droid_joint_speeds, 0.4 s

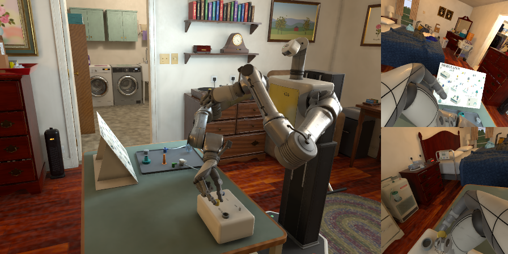R joints 81 3 -75 49 -108 28 -112, 649 349 131, -17 67 -72, 97 24 0, 5, tips 16 34 134, 18 62 136, 7 49 68, -11 47 60. L joints 62 44 -22 127 -124 83 -77, 537 3 396, 14 -80 -59, -99 -16 -1, 23, tips 14 -24 134, 17 -78 136, 7 -47 81, -11 -43 71. Torso joints 657. Base. Camera 1033 1076 658, -34 -89 -31, -93 36 2

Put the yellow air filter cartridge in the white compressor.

[-0.01, -0.04, 0.00, -0.04, 0.00, -0.01, -0.02, 1.00, 0.000, -0.018, 0.007, -0.003, 0.019, 0.007, 0.000, 0.000, 0.000, 0.000, -0.001, 0.003, 0.00, 0.00, 0.00, 0.00, 0.00, 0.00, 0.00, 0.78, 0.000, 0.000, 0.000, 0.000, 0.000, 0.000, 0.000, 0.000, 0.000, 0.000, 0.000, 0.000, 0.000, 0.000, 0.000, 0.000]
